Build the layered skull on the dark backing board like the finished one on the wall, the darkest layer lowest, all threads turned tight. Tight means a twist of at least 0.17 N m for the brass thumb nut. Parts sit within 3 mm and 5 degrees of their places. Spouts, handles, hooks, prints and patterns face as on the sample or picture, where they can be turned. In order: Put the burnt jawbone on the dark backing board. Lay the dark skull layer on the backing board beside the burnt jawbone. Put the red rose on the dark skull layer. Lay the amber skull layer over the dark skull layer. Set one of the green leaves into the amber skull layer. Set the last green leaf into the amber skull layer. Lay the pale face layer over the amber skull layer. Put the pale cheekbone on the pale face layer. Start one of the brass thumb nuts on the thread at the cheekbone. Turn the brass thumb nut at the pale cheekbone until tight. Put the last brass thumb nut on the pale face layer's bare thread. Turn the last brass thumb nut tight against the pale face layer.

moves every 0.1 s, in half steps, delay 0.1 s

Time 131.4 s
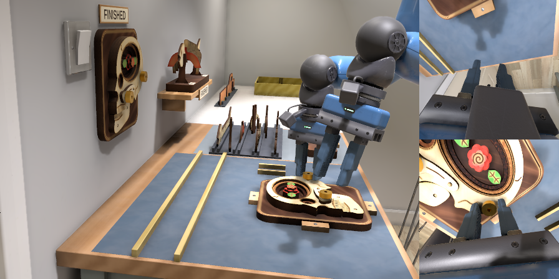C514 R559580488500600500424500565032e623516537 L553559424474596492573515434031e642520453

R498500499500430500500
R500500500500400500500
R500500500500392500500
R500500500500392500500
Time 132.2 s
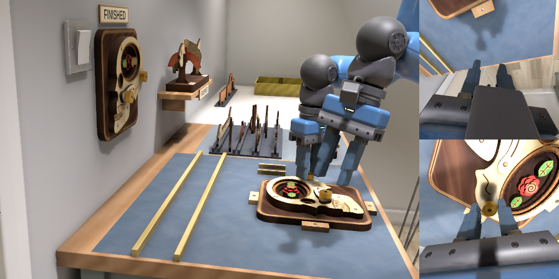C514 R559580488500600500423500436032e623516536 L553559424474596492573515434031e642520453

R500500500500392500500
R500500500500392500500
R500500500500390500500
R500498500500390500500
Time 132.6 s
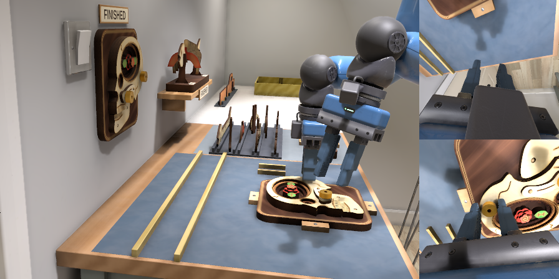C514 R559580488500600500495500400032e623516537 L553559424474596492573515434031e642520453

R500498500502392500500
R500500500502392500500
R500500500500392500500
R500500500500392500500
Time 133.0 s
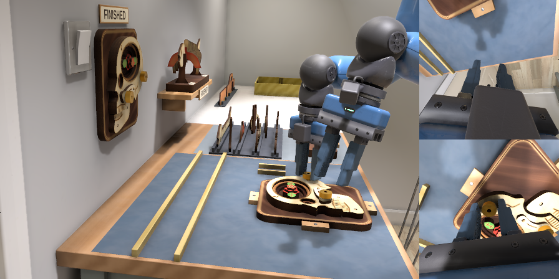C514 R559580488500600500571500430032e623516536 L553559424474596492573515434031e642520453

R502500500500392500500
R502498500500392500500
R500500502500392500500
R500500500500392500500
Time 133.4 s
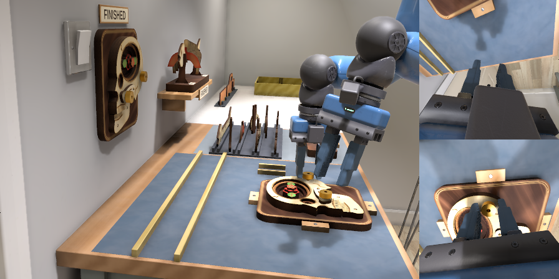C514 R559580488500600500600500505032e623516536 L553559424474596492573515434031e642520453

R500500500500390500500
R500498500500390500500
R500500500500392500500
R500500500500392500500
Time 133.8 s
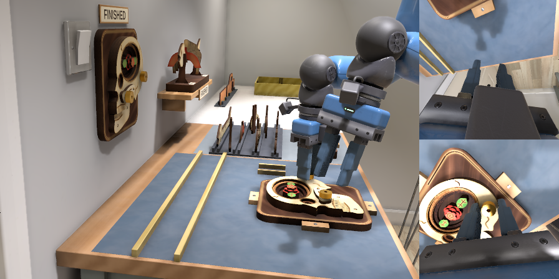C514 R559580488500600500555500584032e623516536 L553559424474596492573515434031e642520453

R500500500500392500500
R500498500500392500500
R500498500500392500500
R500500500500416500500
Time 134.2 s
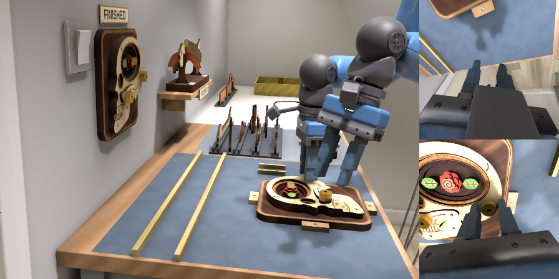C514 R559580488500600500485500599032e622516536 L553559424474596492573515434031e642520453

R500500500500460500500
hold
hold
R502500500500502500488
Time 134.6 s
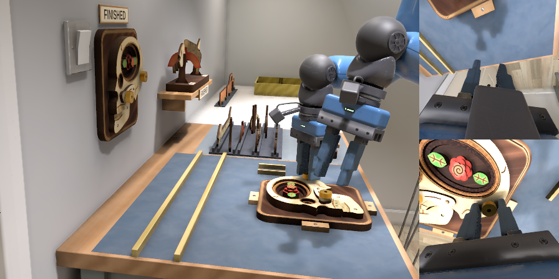C514 R559580488500600500458500591032e622516536 L553559424474596492573515434031e642520453

hold
hold
hold
hold
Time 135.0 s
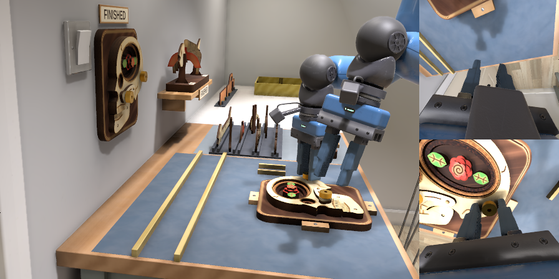C514 R559580488500600500459500591028e622516536 L553559424474596492573515434031e642520453

R500500500
R500500500498506500500
R500500500500546500500
R500500500500588500500
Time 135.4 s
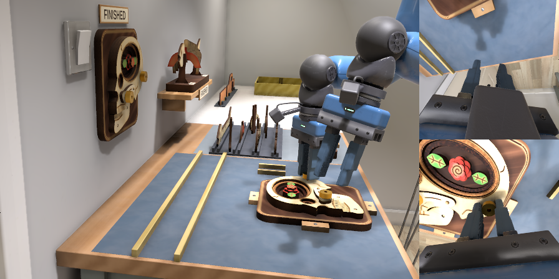C514 R559580488500600500465500594024e623516536 L553559424474596492573515434031e642520453

R500500500500604500500
R500500500500608500500
R500500500500608500500
R500500502500608500500
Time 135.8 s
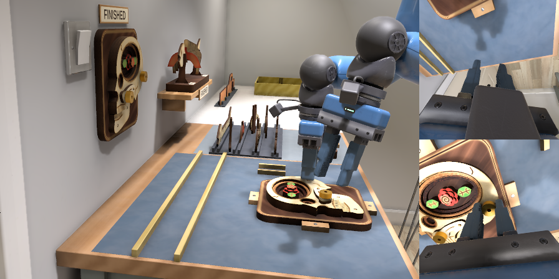C514 R559580488500600500552500586024e623516536 L553559424474596492573515434031e642520453

R500500502500608500500
R500500502500610500500
R500500502500610500500
R500500502500608500500
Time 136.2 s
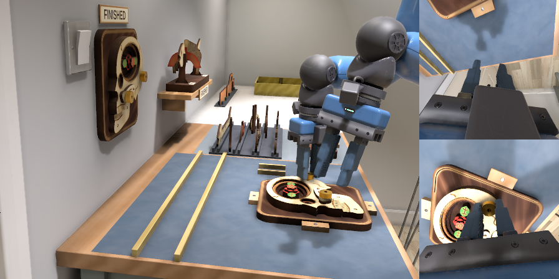C514 R559580488500600500596500529024e623516536 L553559424474596492573515434031e642520453

R500500502500608500500
R500500502500608500500
R502500501500608500500
R502500501500608500500
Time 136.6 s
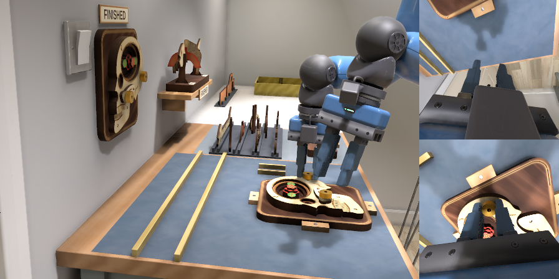C514 R559580488500600500586500449024e623516536 L553559424474596492573515434031e642520453

R502500501500608500500
R502500501500608500500
R502500501500610500500
R502500501500608498500
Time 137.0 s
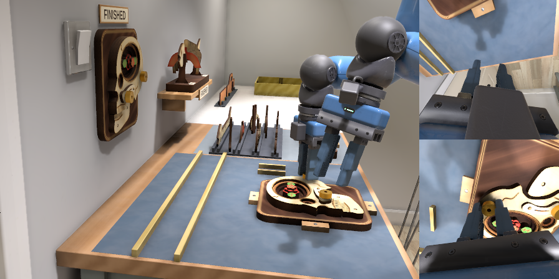C514 R559580488499600500520500402024e623516537 L552559424474596492573515434031e642520453

R502500501500608498500
R502500501500608500500
R502500501500608500500
R502500500500608500500
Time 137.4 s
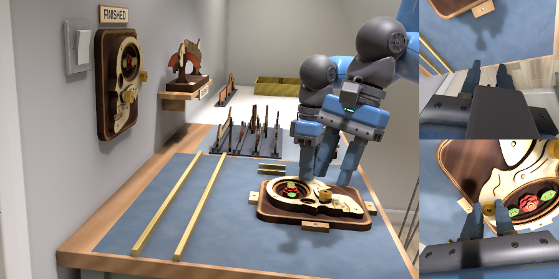C514 R559580488500600500441500419024e623516536 L552559424474596492573515434031e642520453

R502500500500610500500
R502500500500608500500
R502500500500608500500
R502500500498608500500
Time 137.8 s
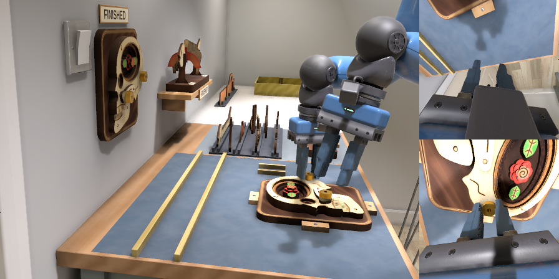C514 R559580488500600500400500500024e622516536 L553559424474596492573515434031e642520453

R502500500498608500500
R502500500500602500500
R500500500500562500500
R500500500500520500500
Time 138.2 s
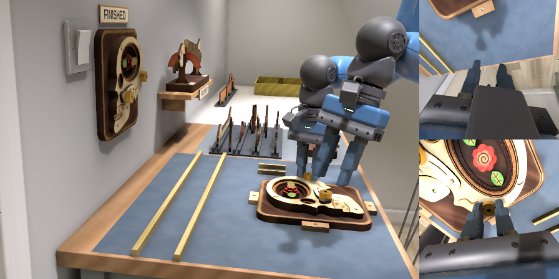C514 R559580488500600500422500563024e623516537 L553559424474596492573515434031e642520453

R500500500500504500500
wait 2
R500500500500500500510
R500500500500500500507
hold
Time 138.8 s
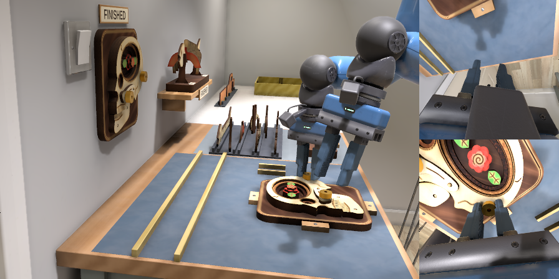C514 R559580488500600500424500565024e623516536 L553559424474596492573515434031e642520453

hold
R500500500500492500500
R500500500500452500500
R500500500500412500500
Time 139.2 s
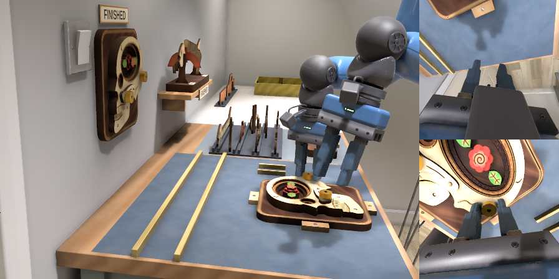C514 R559580488500600500419500558031e623516536 L553559424474596492573515434031e642520453

R500500500500396500500
R500500500500392500500
R500498500500392500500
R500498500500392500500
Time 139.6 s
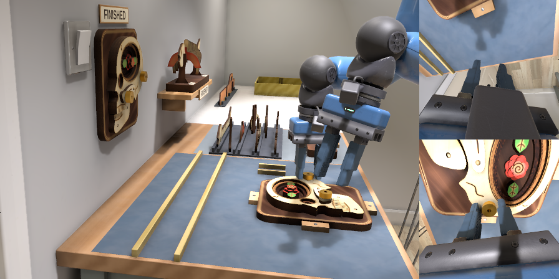C514 R559580488500600500404500473031e623516536 L553559424474596492573515434031e642520453

R502500500500392500500
R502500500500392500500
R500500500500392500500
R500500500500392500500
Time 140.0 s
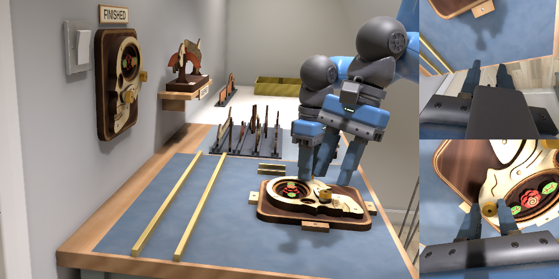C514 R559580488500600500446500416031e623516537 L553559424474596492573515434031e642520453

R500500500500392500500
R500500500500390500500
R500500500500392500500
R500500500500392500500
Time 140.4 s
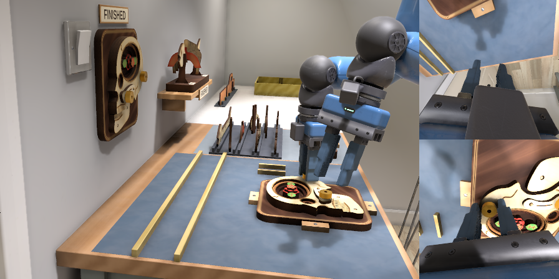C514 R559580488500600500527500404031e623516537 L553559424474596492573515434031e642520453

R500500500500392500500
R500500500500392502500
R500500500500392502500
R500500502502390500500
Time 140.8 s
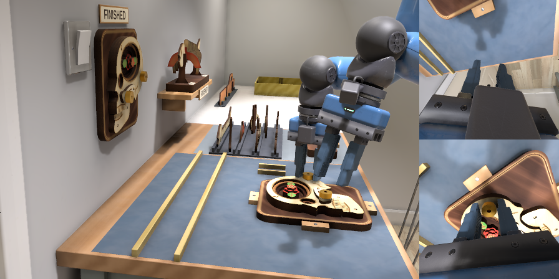C514 R559581488500600500589500455031e623516537 L553559424474596492573515434031e642520453

R500498500502392500500
R500498500500392500500
R500500500500392500500
R502500500500392500500
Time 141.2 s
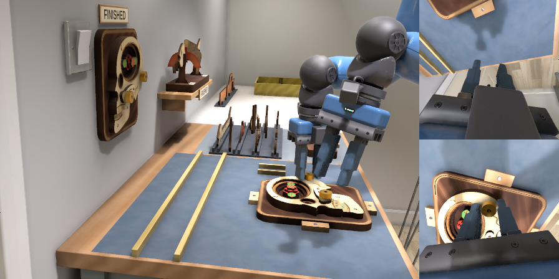C514 R559580488500600500593500536031e623516536 L553559424474596492573515434031e642520453

R502500500500390500500
R500500500500392500500
R500500500500392500500
R500500500500392500500
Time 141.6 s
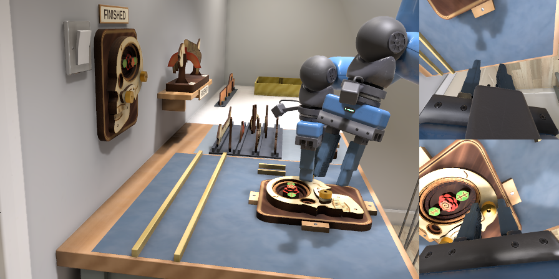C514 R559581488500600500536500593031e623516536 L553559424474596492573515434031e642520453

R500500500500392500500
R500500500500398500500
R500500500500438500500
R500500502500480500500
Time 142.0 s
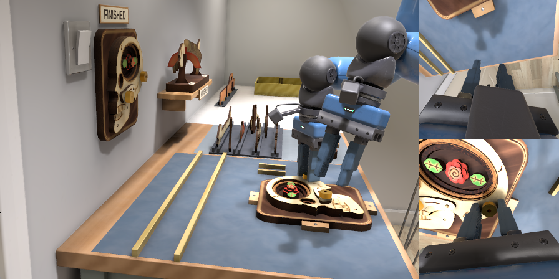C514 R559581488500600500460500592031e623516536 L553559424474596492573515434031e642520453

hold
R500498500500500500500
R500498500500500500489
hold
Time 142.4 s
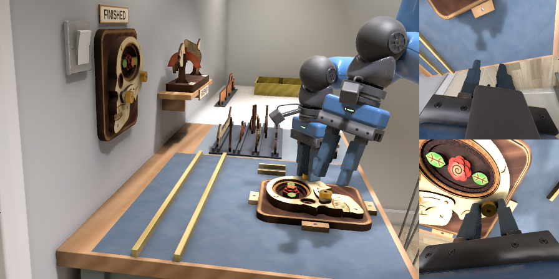C514 R559581488500600500458500591031e623516536 L553559424474596492573515434031e642520453

hold
hold
hold
R500500500
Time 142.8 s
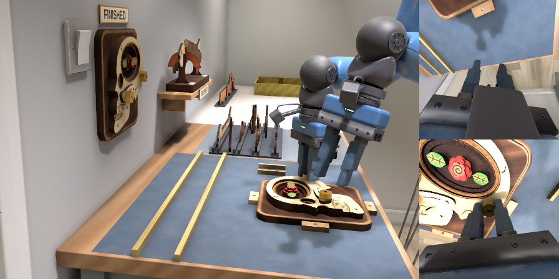C514 R559581488500600500458500591023e623516536 L553559424474596492573515434031e642520453

R500500500500508500500
R500500500500546500497
R500500500500588500500
R500500500500604500500
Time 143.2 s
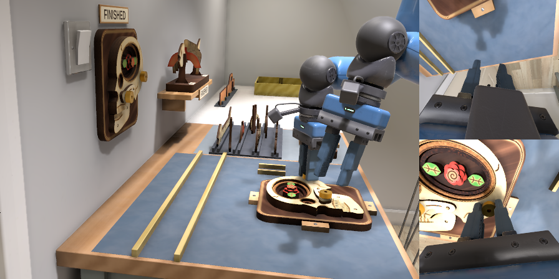C514 R559581488500600500492500600023e623516536 L553559424474596492573515434031e642520453

R500500500500608500500
R500500500500608500500
R500500502500608500500
R500500502500608500500
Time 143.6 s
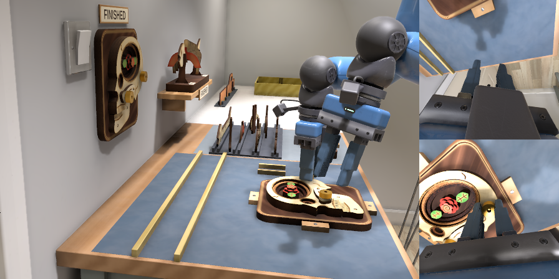C514 R559581488500600500560500580023e623516536 L553559424474596492573515434031e642520453

R500500502500610500500
R500500502500610500500
R500500502500608500500
R500500502500608500500
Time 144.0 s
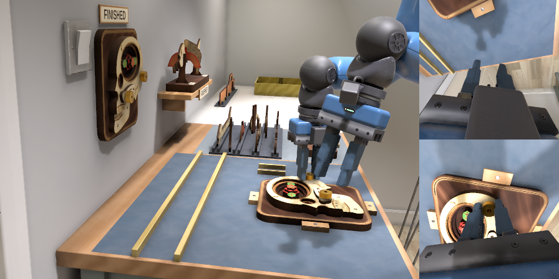C514 R559581488500600500600500498023e622516536 L553559424474596492573515434031e642520453

R500500502500608500500
R502500501500608500500
R502500501500608500500
R502500501500608500500
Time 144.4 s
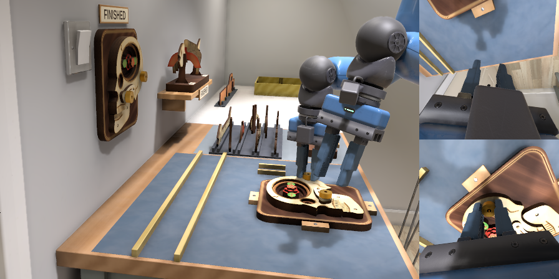C514 R559581488500600500574500432023e622516536 L552559424474596492573515434031e642520453

R502500501500610500500
R502502501500610500500
R502502501500608500500
R502502501500608500500
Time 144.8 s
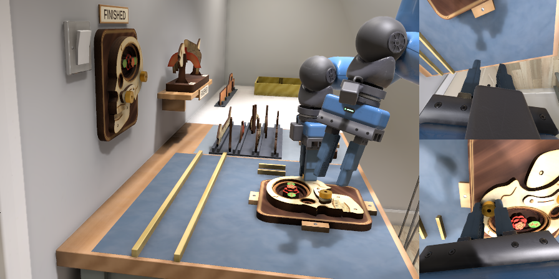C514 R559581488500600500499500400023e622516536 L553559424474596492573515434031e642520453

R502502501500608500500
R502502501500608500500
R502502500500608500500
R502502500500608500500
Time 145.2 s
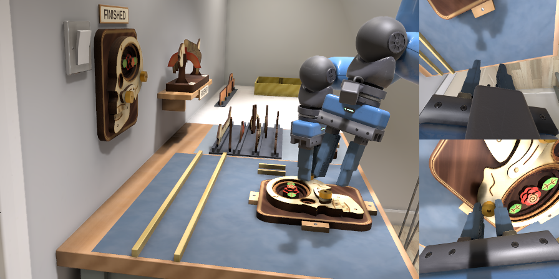C514 R559581488500600500425500434023e623516536 L553559424474596492573515434031e642520453

R502502500500608500500
R502502500500608500500
R502502500500608500500
R502502500500608500500
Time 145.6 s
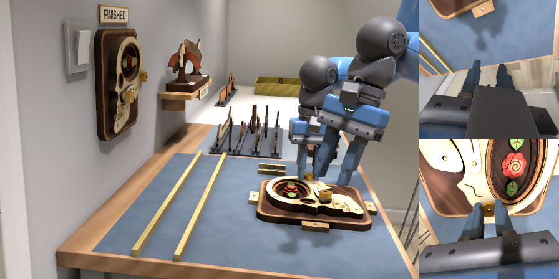C514 R559581488500600500401500510023e622516536 L553559424474596492573515434031e642520453

R502502500500602500500
R500502500500564500500
hold
hold
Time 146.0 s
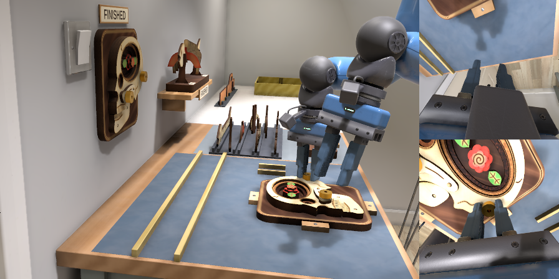C514 R559581488500600500424500564023e622516536 L553559424474596492573515434031e642520453

hold
R500502500500500500509
hold
hold
hold
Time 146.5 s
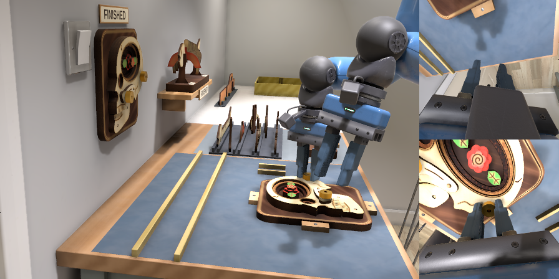C514 R559581488500600500424500565023e622516536 L553559424474596492573515434031e642520453

hold
hold
R500498500498474500500
R500498500498430500500
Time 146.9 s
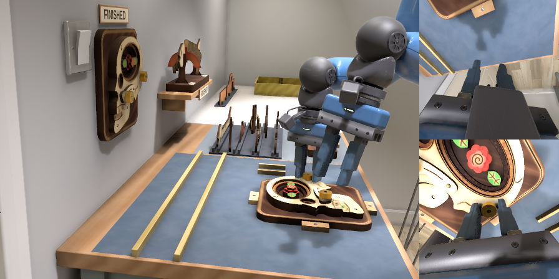C514 R559581488500600500422500563032e622516536 L553559424474596492573515434031e642520453

R502500500500400500500
R500500500500392500500
R500498500500392500500
R500498500500392500500
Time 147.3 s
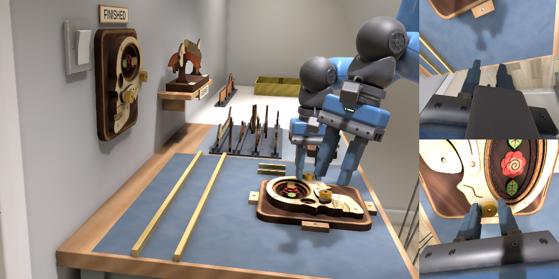C514 R559581488500600500401500483032e623516536 L553559424474596492573515434031e642520453

R500500500500392500500
R500500500500392500500
R500500500500390500500
R500500500500392500500
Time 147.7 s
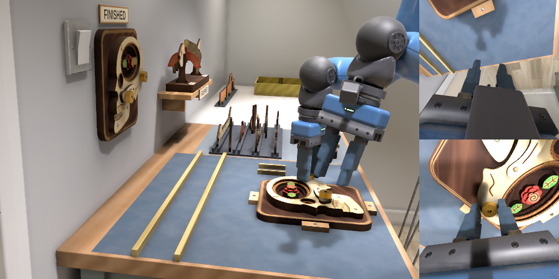C514 R559581488500600500438500422032e623516536 L553559424474596492573515434031e642520453

R500500500500392500500
R500498500500392500500
R500498500500392500500
R502500500500392500500
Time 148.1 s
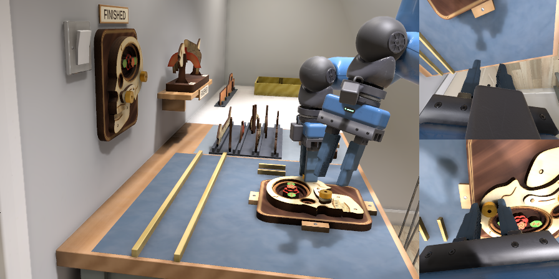C514 R559581488500600500516500401032e622516536 L553559424474596492573515434031e642520453

R502500500500392500500
R500500500500390500500
R500500500500390500500
R500500500500392500500
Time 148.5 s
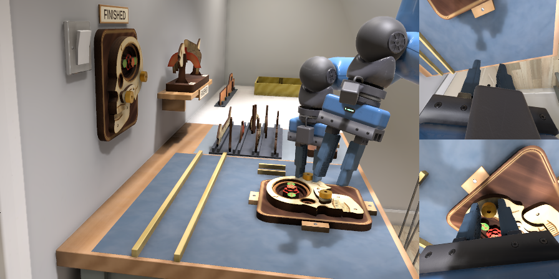C514 R559581488500600500589500455032e623516536 L553559424474596492573515434031e642520453

R500500500500392500500
R500500500500392500500
R500498500500392500500
R500498500500392502500
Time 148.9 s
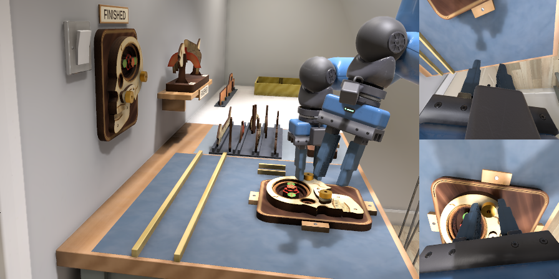C514 R559581488500600500593500535032e622516536 L553559424474596492573515434031e642520453

R500500500500390502500
R500500500500390500500
R500500500500392500500
R500500500500392500500
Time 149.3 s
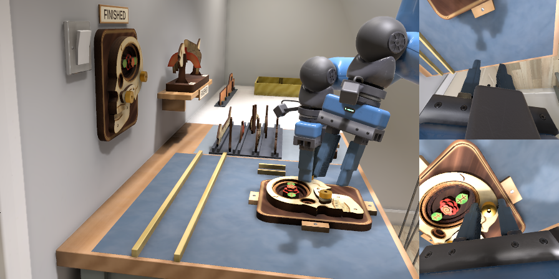C514 R559581488500600500545500589032e623516536 L553559424474596492573515434031e642520453

R500500500500392500500
R500498500500392500500
R500500500500416500500
R500500500500460500500
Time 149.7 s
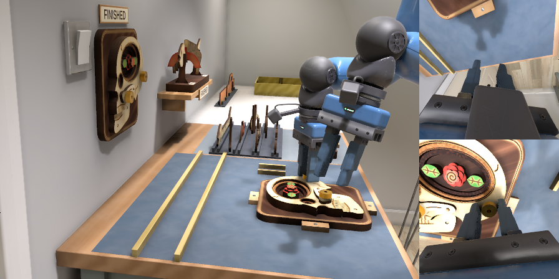C514 R559581488500600500467500595032e623516536 L553559424474596492573515434031e642520453

hold
hold
hold
R502500501500500500488
hold
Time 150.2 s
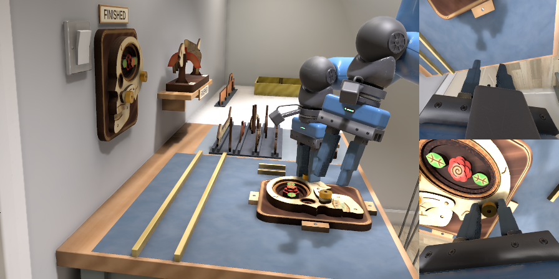C514 R559581488500600500458500591032e623516536 L553559424474596492573515434031e642520453

R500500500
hold
hold
hold
R500498500500526500500
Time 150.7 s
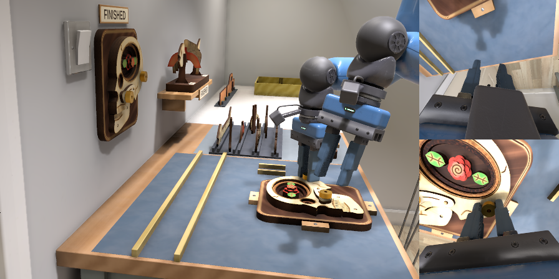C514 R559581488500600500458500591024e623516536 L553559424474596492573515434031e642520453

R500498500500570500500
R500498500500598500500
R500498500500606500500
R500498500500608500500
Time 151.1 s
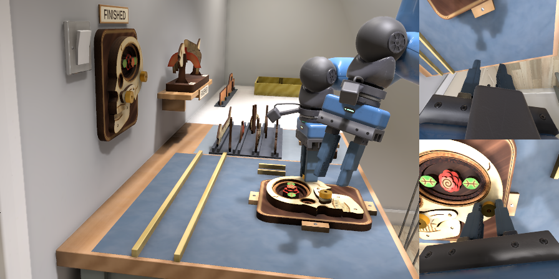C514 R559581488500600500502500600024e623516537 L553559424474596492573515434031e642520453

R498498500500610500500
R499498502500610500500
R500500502500608500500
R500500502500608500500
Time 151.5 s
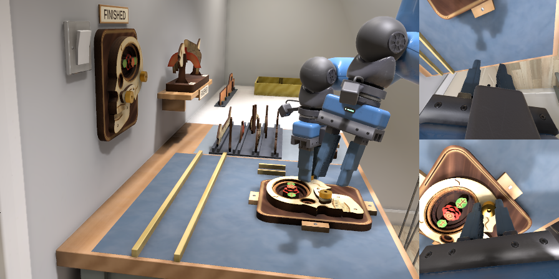C514 R559581488500600500576500565024e623516536 L553559424474596492573515434031e642520453

R500500502500608500500
R500500502500608500500
R501500504500610500500
R501500504500610500500
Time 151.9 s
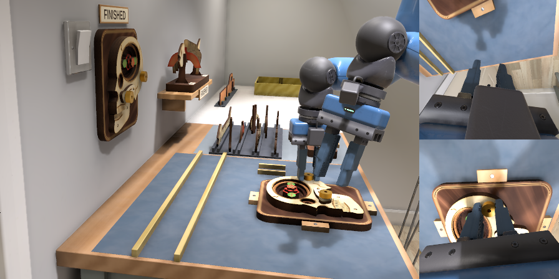C514 R559581488500600500599500488024e622516536 L552559424474596492573515434031e642520453

R503500503500608500500
R503500503500608500500
R503500503500608500500
R502500501500608500500
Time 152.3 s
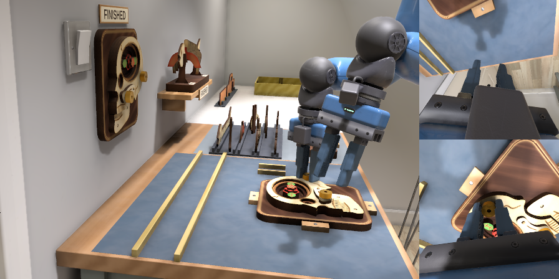C514 R559581488500600500558500418024e623516536 L552559424474596492573515434031e642520453

R502500501500608498500
R504500501500608498500
R504500501500608500500
R504500501500608500500
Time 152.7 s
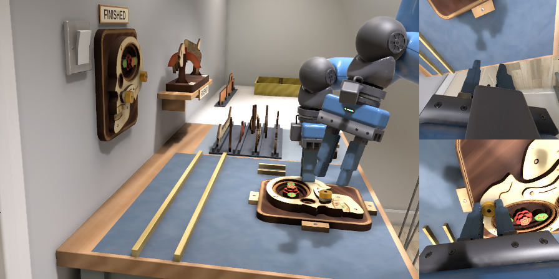C514 R559581488500600500479500402024e622516536 L552559424474596492573515434031e642520453

R504500501500608500500
R504500499500610500500
R502500500498608500500
R502500500498608500500
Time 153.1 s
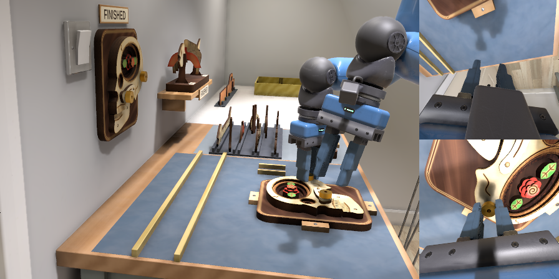C514 R559581488500600501413500451024e622516536 L552559424474596492573515434031e642520453

R502500500500608500500
R502500500500610500500
R502500500500608500500
R502500500500584500500
